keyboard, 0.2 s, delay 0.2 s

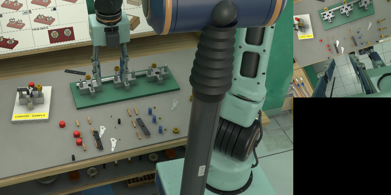R -82 707 883, -1 100 0, 96 1 26, 54. Camera 979, 2 66 75, 100 -2 0

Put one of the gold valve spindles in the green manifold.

> d42 f18 w13 x36
